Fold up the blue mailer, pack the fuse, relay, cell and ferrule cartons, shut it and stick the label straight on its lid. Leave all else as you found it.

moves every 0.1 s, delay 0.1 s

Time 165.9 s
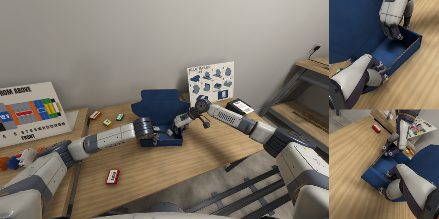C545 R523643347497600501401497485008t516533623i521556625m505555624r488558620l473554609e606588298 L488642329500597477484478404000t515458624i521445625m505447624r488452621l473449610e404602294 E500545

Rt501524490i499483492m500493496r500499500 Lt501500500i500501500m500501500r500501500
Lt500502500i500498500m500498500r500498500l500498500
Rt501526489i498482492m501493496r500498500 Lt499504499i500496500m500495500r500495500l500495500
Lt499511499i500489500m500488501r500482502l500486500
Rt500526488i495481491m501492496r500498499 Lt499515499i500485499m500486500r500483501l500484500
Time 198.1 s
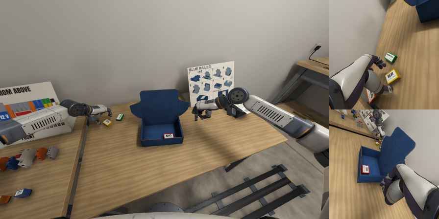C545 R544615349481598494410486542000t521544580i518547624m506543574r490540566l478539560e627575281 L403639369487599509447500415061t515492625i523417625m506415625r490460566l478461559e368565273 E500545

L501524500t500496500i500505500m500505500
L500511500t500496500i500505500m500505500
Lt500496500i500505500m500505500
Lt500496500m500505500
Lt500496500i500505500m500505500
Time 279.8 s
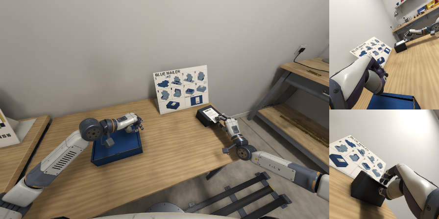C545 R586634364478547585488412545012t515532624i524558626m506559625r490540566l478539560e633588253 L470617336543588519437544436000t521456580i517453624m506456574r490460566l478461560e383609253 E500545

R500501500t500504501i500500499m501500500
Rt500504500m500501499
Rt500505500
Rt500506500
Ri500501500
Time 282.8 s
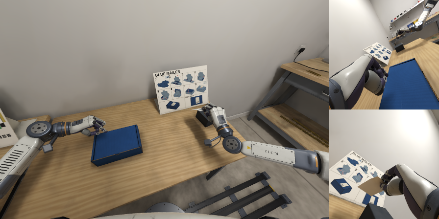C545 R554609361480547586490412546000t515543623i523556625m506555624r490543556l478542551e632576270 L422618332555582517432556452000t521456580i517453624m506456574r490460566l478461560e373600235 E500545

R441496495500502500500e468526536
R442496495e462527536 L499500500
R442497495500502500500e458527534
R442498491e454526531
R444499486500502500500e452526526
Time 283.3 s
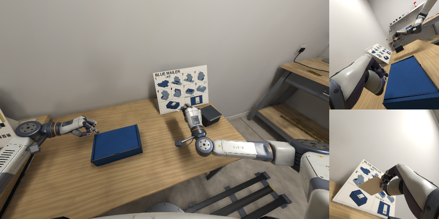C545 R524607359483547587491412546000t515543624i523556625m506555624r490543556l478542551e614589289 L414618331557581516432557455000t521456580i517453624m506456574r490460566l478461560e373599235 E500545

R446500480e451527520
R447501476500502500500e448527515
R447502473500502500500e445526511
R447503472500502500500e443524508
R448503473500502500500e443522504
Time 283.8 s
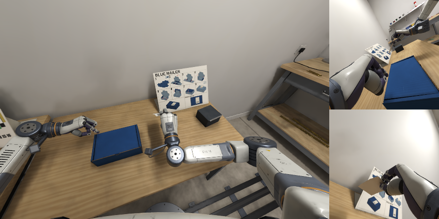C545 R495608348486547587493412546000t515543624i523556625m506555624r490543556l478542551e588603299 L414618331557581516431557455000t521456580i517453624m506456574r490460566l478461560e373599235 E500545

R448502473e441520499
R448502473500502500500i499497499e440516496
R448503473e439508497
R447504473500501500500e440505494
R447505475500501500500e442505488
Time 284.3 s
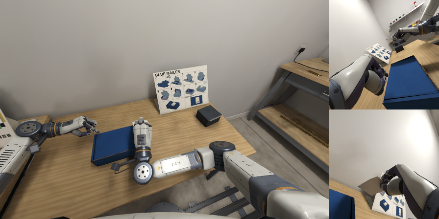C545 R468609334489547588494412547000t515543624i523555625m506555624r490543556l478542551e557612299 L414618331557581516431557455000t521456580i517453624m506456574r490460566l478461560e373599235 E500545

R447508477e444505482
R455509483e455503483
R475506491e476501490
L500500500
hold
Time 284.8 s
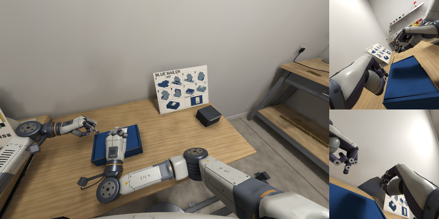C545 R446612324491547588495412546000t515543624i523555625m506555624r490543556l478542551e533613292 L414618331557581516432557455000t521456580i517453624m506456574r490460566l478461560e374599235 E500545

R501500501
hold
R500500500
R502500500 L502500500 B500502500
R505500501 L505500501 B499504500
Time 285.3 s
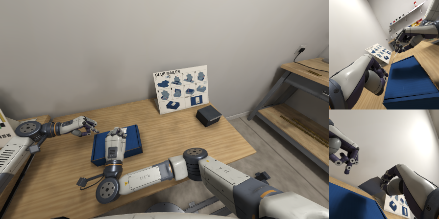C545 R445612324490547588495412547000t515543624i523555625m506555624r490543556l478542551e533613292 L414618331557581516432557455000t521456580i517453624m506456574r490460566l478461560e373599235 E500545

R506500502 L506501502 B498506500
R507500502 L507500502 B498508500
R509500503 L509500503 B497509500
R511500504 L511500504 B496511500
R513500504 L513500504 B496512500
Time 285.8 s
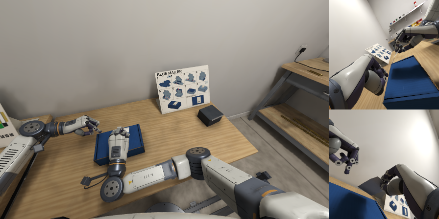C545 R449612325490547588495412547000t515543624i523555625m506555624r490543556l478542551e536614293 L417618332557581516432557455000t521456580i517453624m506456574r490460566l478461560e374600236 E500545

R514500505 L514500505 B496514500
R514500505 L514500505 B496514500
R514500506e514498506 L514500505e500500505 B495515500
R515500505e514497506 L515500504 B495515500
R515500504e515498505 L515499505 B495514500
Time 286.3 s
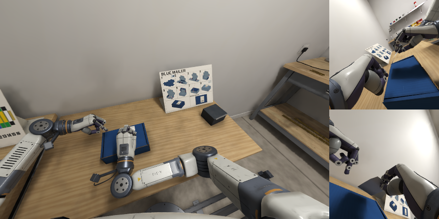C545 R455612327490547588495412547000t515543624i523555625m506555624r490543556l478542551e542614294 L424618334557581516432557455000t521456580i517453624m506456574r490460566l478461560e374601238 E500545

R515500504e514499503 L515500505 B495514500
R515500505e514499503 L514500505 B496514500
R513500505e513499503 L512500504 B496512500
R511500504e511499502 L511501504 B496511500
R510500503e509499502 L511499502 B497510500
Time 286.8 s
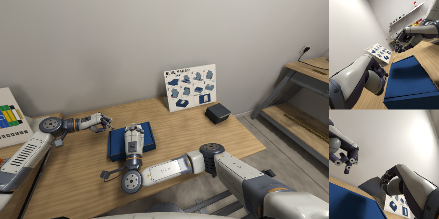C545 R464612330490547588495412547000t515543624i523555625m506555624r490543556l478542551e551613297 L432618337557581516432557455000t521456580i517453624m506456574r490460566l478461560e376602241 E500545

R508500503 L509499503 B498508500
R506500502 L507500502 B498506500
R505500502 L504500502 B498504500
L502500500
hold
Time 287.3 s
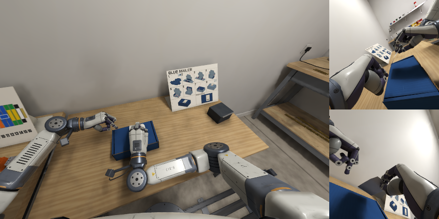C545 R467612331490547588495412547000t515543624i523555625m506555624r490543556l478542551e555613298 L436618338557581516432557455000t521456580i517453624m506456574r490460566l478461560e376603243 E500545

hold
hold
hold
R498507497501499496500e501506494 L506503502
R496514494502499493500e502513487 L512506504
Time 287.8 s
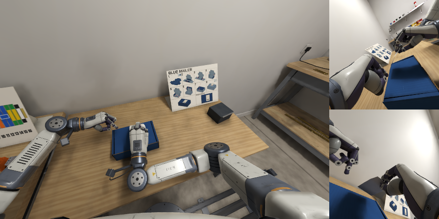C545 R468612331490547588495412547000t515543624i523555625m506555624r490543556l478542551e555613298 L436618339557581516432557455000t521456580i517453624m506456574r490460566l478461560e376603243 E500545

R497519493503499493500e502516482 L516507505
R498518494503499495500e503515482 L516506506
R500519494503499497500e504512486 L516506505500501500500
R501519494503499499500 L515507505
R502519494504500501500 L515507506
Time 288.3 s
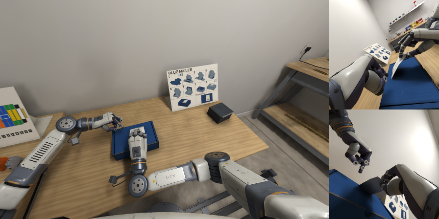C545 R466620328493544590485411542000t515543624i523555625m506555624r490543556l478542551e556620290 L443622341557581516431557455000t521456580i517453624m506456574r490460566l478461560e379606247 E500545

R502517494504500501500 L516508506
R501511496 L522509505501500500500
L528511505
R500501500 L526513505
L519515503
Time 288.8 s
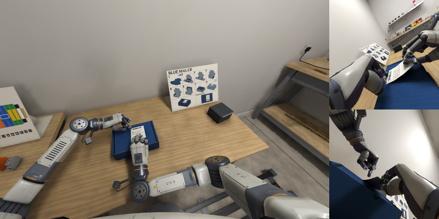C545 R467627326492539592486408538000t515543624i523555625m506555624r490543556l478542551e556622287 L452625344557581516431557456000t521456580i517453624m506456574r490460566l478461560e384611251 E500545

L510516501
L504515499
L501510499
Rt499505498i500497499
hold
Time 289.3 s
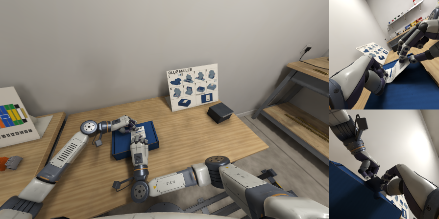C545 R467627326492539592486409538000t515543624i523555625m506555624r490543556l478542551e556622287 L459632345557580517431558456000t521456580i517452625m506456574r490460566l478461560e388615252 E500545

hold
Rt500502500i500499500m500499500
Rt500500501i499500500m500499500
Rt500498500i500502500m500502500
Rt500495500i500504500m500505500
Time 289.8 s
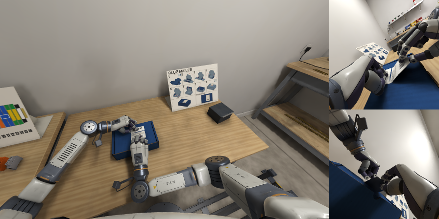C545 R467627326492539592486408538000t515543624i523556625m506556625r490543556l478542551e556622288 L459632345557580517431558456000t521456580i517452625m506456574r490460566l478461560e388615252 E500545

Rt500490499i500507500m500508500r500499502l500499501
Rt500489499i500504500m500504500r500496504l501498505
Rt500490500m500502501r500499505l500499503
Rt500493500i501501501r500499503l501499505
Rm501500500r500501504l501499504 Li500501500
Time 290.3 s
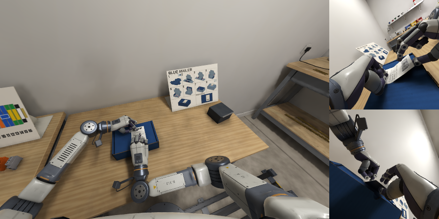C545 R467627326492539592486408538016t515530624i523561625m506562625r490541559l478540554e556622288 L459632345557580517431558456000t521456580i517452625m506456574r490460566l478461560e388615252 E500545

Rt500499500
Rt500501500r500501503l500499502
Rt500502500r500500502
Rt500503500l500500501
Rr500499501
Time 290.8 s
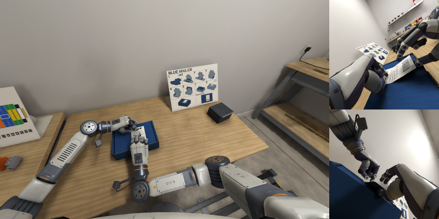C545 R467627326492539592486408538020t515527624i524562626m507562625r490542564l478539559e556622288 L459632345557580517431558456000t521456580i517452625m506456574r490460566l478461560e388615252 E500545

R502500496t500503501r500499501
R504500488e505509486
R506500481t499503500e507512481
R507500478e507512481
R516495487t498503499e518510483 L500502500i501503499
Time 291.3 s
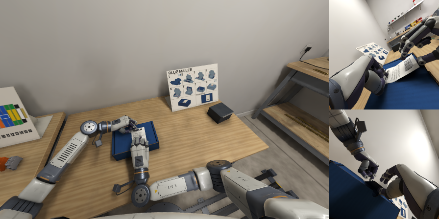C545 R468627323492539592486409538018t516530625i524562626m507562625r490540566l478539559e558624283 L459632344557580517431558456000t521456580i517451625m506456574r490460566l478461560e388615252 E500545

R531490501 L501498500
R542485512 L503494498i501504499
R545483516501500501500 L504492496i500504499
R543483519e544482510 L503494494i499500500
R539483524 L502496492
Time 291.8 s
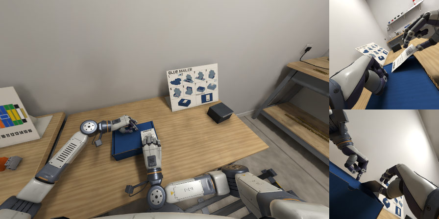C545 R484621322492539592486408538015t514533624i524562626m507562625r490540566l478539559e575624280 L460630343557581516431557456000t521456580i518454624m506456574r490460566l478461560e387614252 E500545

R538483528t500499500 L502498491i500498501
R538484529 L503499490
R538483529e538474506 L504500489
R538483528e537472505 L504499489
R529487521 L503505492
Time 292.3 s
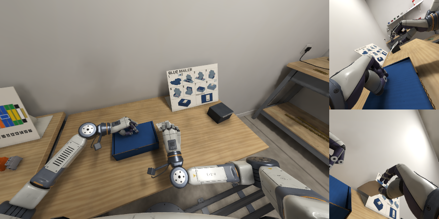C545 R502614335492539592487408538015t514532624i524562626m507562625r490540566l478539559e595612284 L462629339557581516431557456000t521456580i518453624m506456574r490460566l478461560e386613248 E500545

R514494510t501499500 L501514495
L500515497
L500508499
L502499495
L505490488e491491494
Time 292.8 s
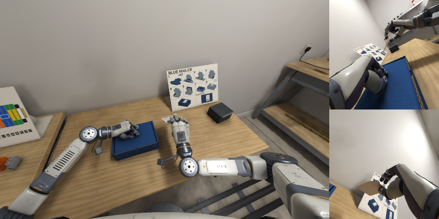C545 R512609342492539592487408537016t515531624i524562626m507562625r490540566l478539559e603607285 L463632337557580517431558456000t521456580i517451625m506456574r490460566l478461560e386614246 E500545

R500501501 L507489481
Rt500501499 L507494477
L505505481
L503514491
L501514498
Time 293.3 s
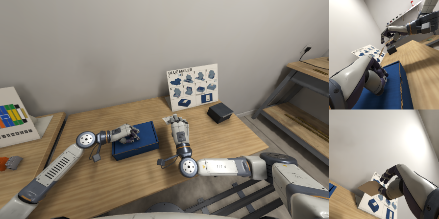C545 R512610342492538592487408537016t515532624i524562626m507562625r490540566l478539559e603607285 L465630328557581516431557456000t521456580i518453624m506456574r490460566l478461560e383611240 E500545

Rt500500501 L501507500
hold
hold
Li499500500
hold
